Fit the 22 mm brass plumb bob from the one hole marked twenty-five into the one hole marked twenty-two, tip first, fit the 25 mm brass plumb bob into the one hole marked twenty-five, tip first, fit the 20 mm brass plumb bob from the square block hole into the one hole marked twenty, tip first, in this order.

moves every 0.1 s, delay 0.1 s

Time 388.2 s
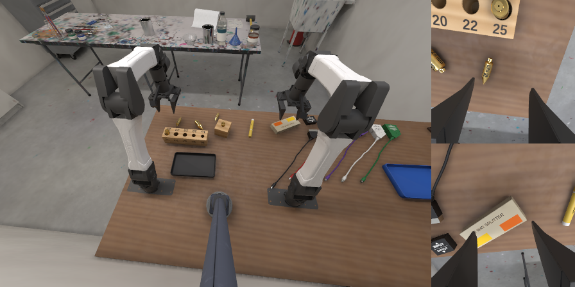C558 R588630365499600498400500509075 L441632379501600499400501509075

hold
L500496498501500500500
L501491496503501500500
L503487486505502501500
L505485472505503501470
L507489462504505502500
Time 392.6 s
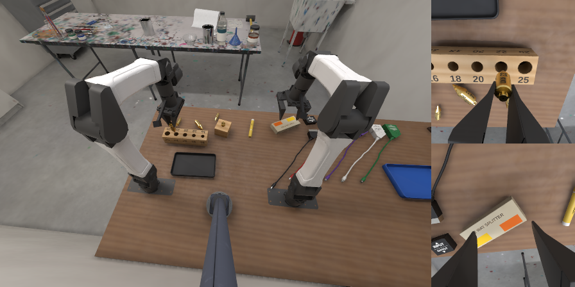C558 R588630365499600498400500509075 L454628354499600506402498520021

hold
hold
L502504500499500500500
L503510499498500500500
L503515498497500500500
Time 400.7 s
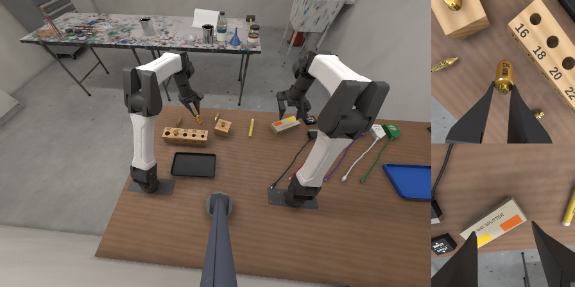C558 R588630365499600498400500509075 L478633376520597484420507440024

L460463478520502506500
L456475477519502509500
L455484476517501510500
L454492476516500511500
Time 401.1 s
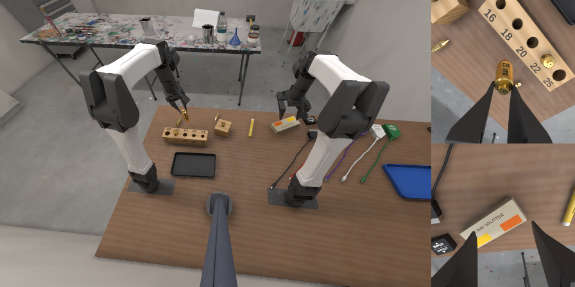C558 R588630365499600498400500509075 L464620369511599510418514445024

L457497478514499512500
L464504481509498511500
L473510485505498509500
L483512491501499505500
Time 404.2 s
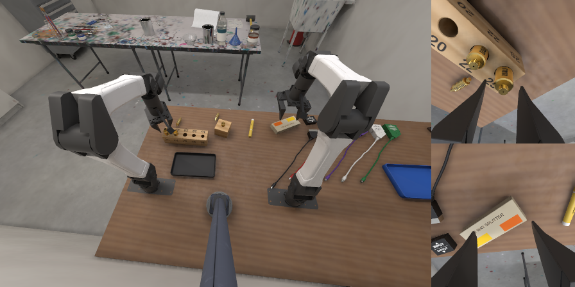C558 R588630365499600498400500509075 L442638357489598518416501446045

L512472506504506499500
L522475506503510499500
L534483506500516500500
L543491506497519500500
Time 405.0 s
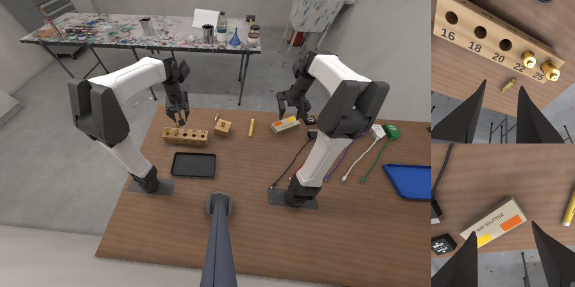C558 R589630365499600498400500509075 L466627361496598520402501478045

L560500506496519501500
L559501504497518501500
L558502504498517501500
L556503505498515500500
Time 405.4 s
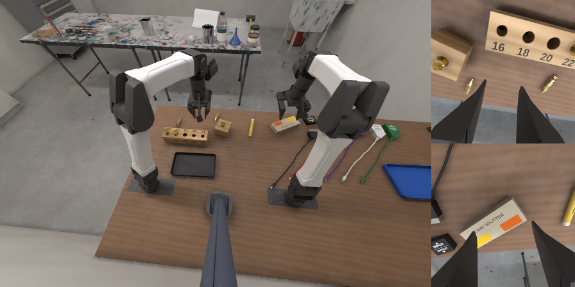C558 R588630365499600498400500509075 L489626365500598518400499502045

L553505505499513499500
L545507503499511499500
L538508503500509499500
L528508502499507500500
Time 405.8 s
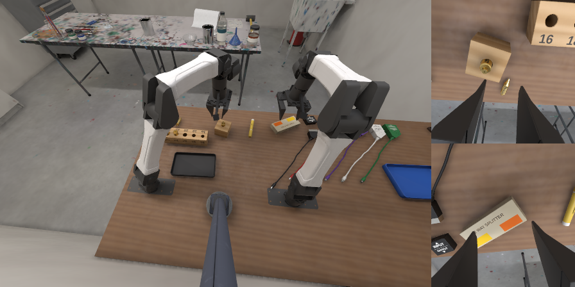C558 R588630365499600498400500509075 L508628368504598518402501518045

L519508500499505500500
L512507499
L505505499498502501500
L503503499
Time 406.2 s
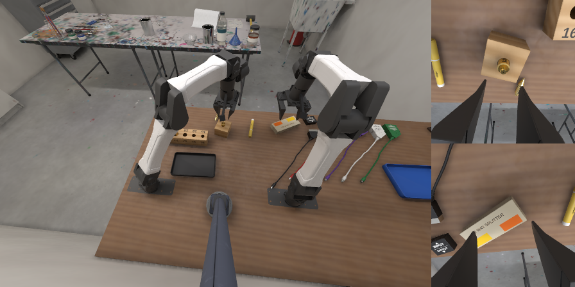C558 R588630365499600498400500509075 L515630368506598518403501522045

hold
hold
L501508498499500500500
L501513497499500499500
L500519495
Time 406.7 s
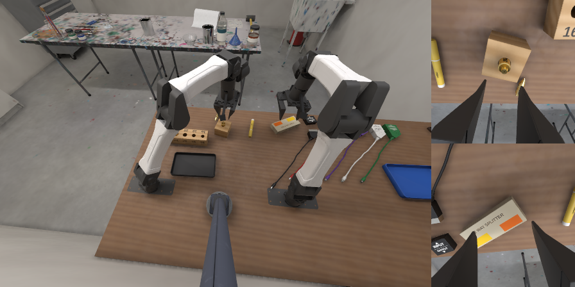C558 R588630365499600498400500509075 L515630369505598518403501523045

L500517495
L500512497
L501508498
L502505498
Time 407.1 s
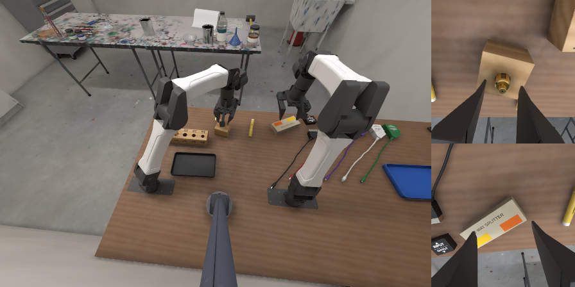C558 R588630365499600498400500509075 L514639367504599516403501523045

L502503499
hold
L502497498
hold
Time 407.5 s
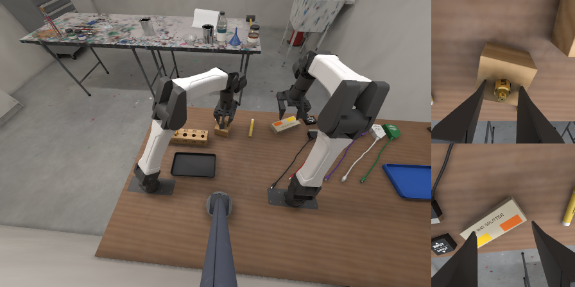C558 R588630365499600498400500509075 L514642368505598517403501523045

L502496499501500499460
L502496499501500498460
L502496499501500498462
hold
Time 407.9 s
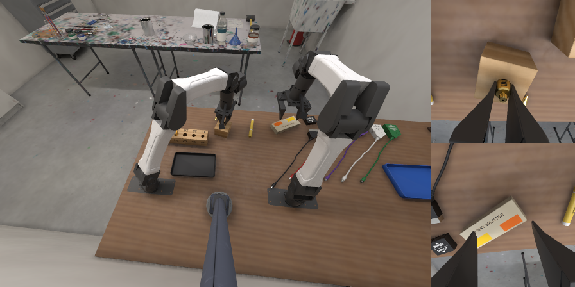C558 R588630365499600498400500509075 L514642367505598517403501523019

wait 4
L502489499
L502481500
L502471500
L502465500
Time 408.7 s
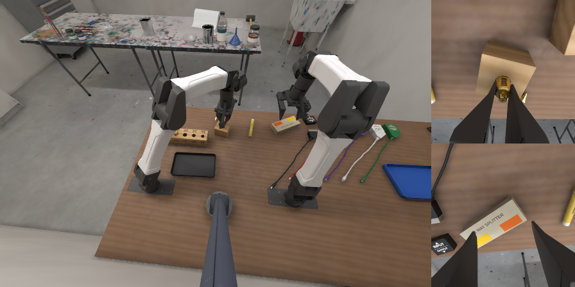C558 R588630365499600498400500509075 L514639367505598517403501523019

L496463500501500498500
L489466498501501498500
L474475492500503500500
L461481488500504500500
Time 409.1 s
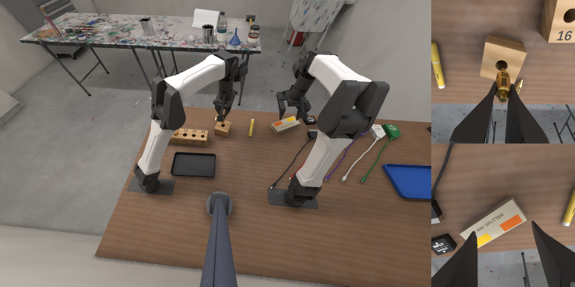C558 R588630365499600498400500509075 L512628367506598518403502524019

L451485484501503500500
L448487482501503499500
L446492481
L445497480502502498500
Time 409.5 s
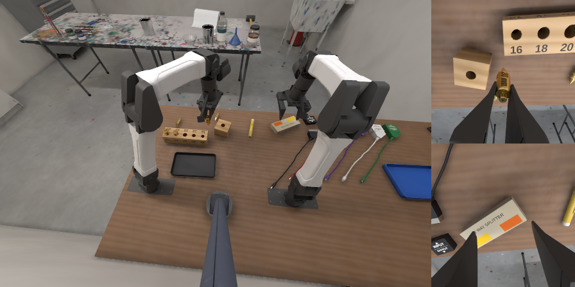C558 R588630365499600498400500509075 L493624361505599516404500528019

L448502481
L454503483502500498500
L463504489502499499500
L472505493
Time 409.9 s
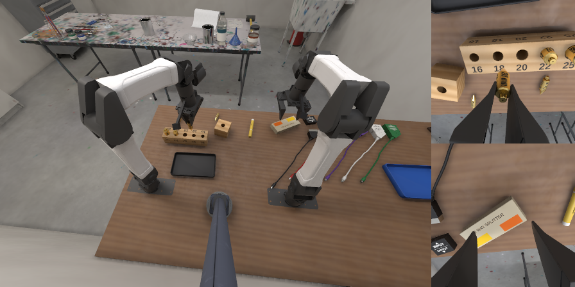C558 R588630365499600498400500509075 L473626354505598518404500528019

L481505496501499499500
L490504497500499499500
L496502499
hold
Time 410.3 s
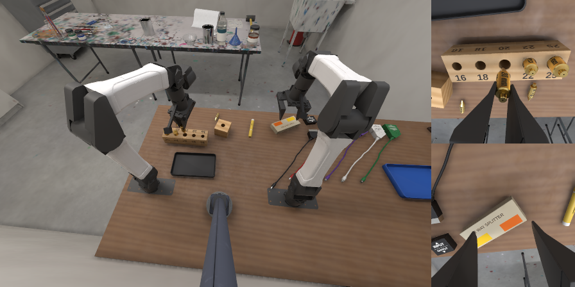C558 R588630365499600498400500509075 L466628353504598517404500527019

hold
hold
L500504500500500500500
L500512500500500501500
L500517501
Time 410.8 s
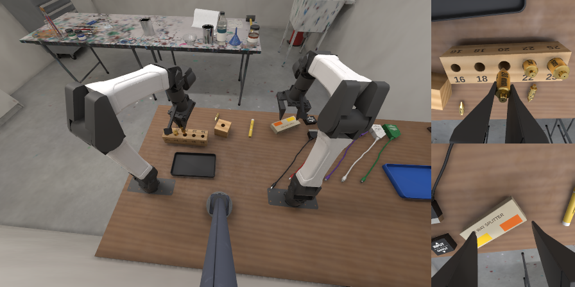C558 R588630365499600498400500509075 L466630352504598517404499527019

L499519502499500501500
L499520501
L499520500
L499518500
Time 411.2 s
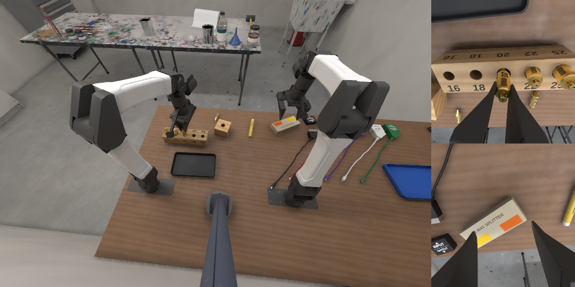C558 R588630365499600498400500509075 L466637353503599516404499527019

L499516500
L499514499
L499511499499500501500
L499507499
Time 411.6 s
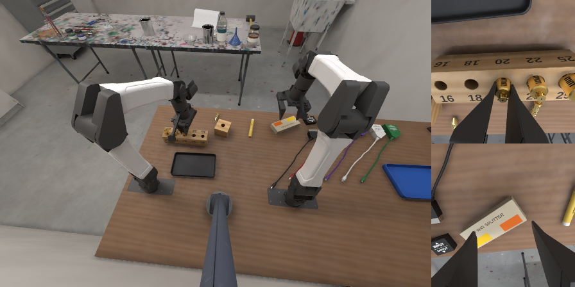C558 R588630365499600498400500509075 L466642353503599517404499527019

hold
hold
L499503499499500501526
hold
hold
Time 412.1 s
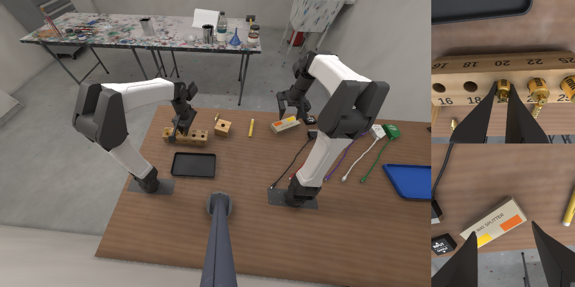C558 R588630365499600498400500509075 L466643353503599516404498527021

hold
L501501499499500499500
L501494499500500499500
L502484498
L503471500501500498500
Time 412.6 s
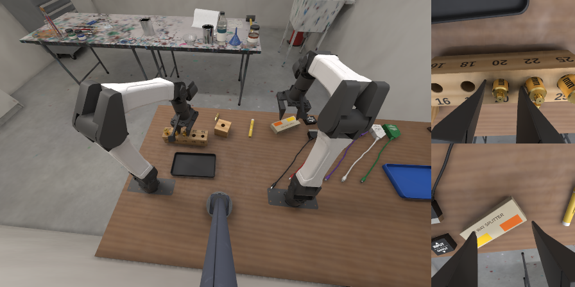C558 R588630365499600498400500509075 L465643353502599517404497527045

L505461502
L504456503
L503458501501500499500
L502463500500500499500
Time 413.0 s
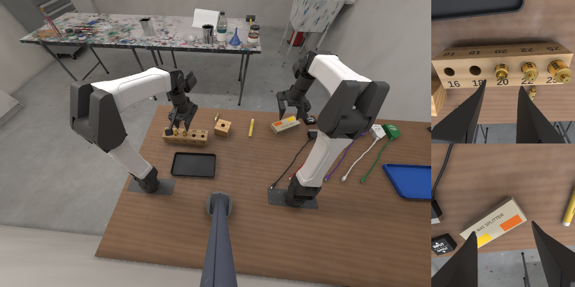C558 R588630365499600498400500509075 L466631353502599517404498527045

L501471500499500500500
L501481500
L501488500
hold
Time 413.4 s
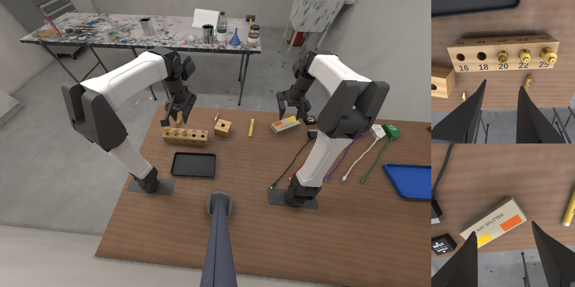C558 R588630365499600498400500509075 L466619353502599517404498527045

hold
hold
hold
hold
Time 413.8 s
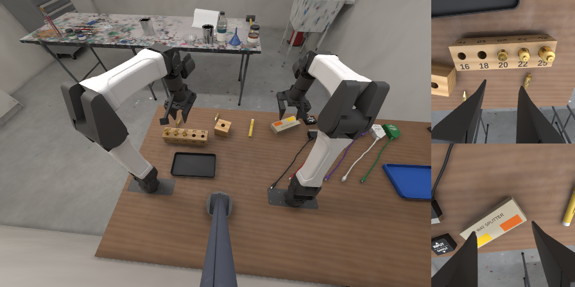C558 R588630365499600498400500509075 L466618353502599517404498527045

hold
hold
hold
hold
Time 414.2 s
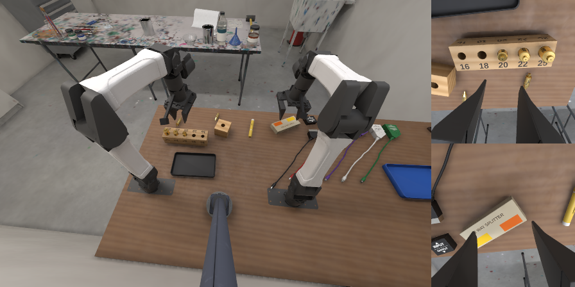C558 R588630365499600498400500509075 L466618353502599517404498527045

hold
hold
hold
hold
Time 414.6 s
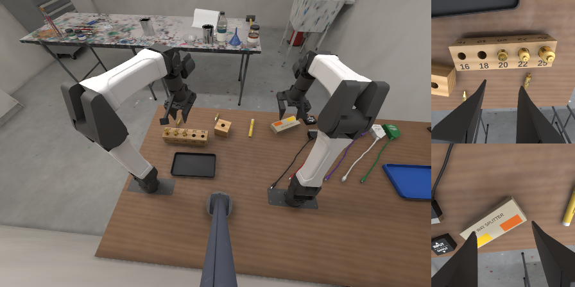C558 R588630365499600498400500509075 L466618353502599517404498527045

done
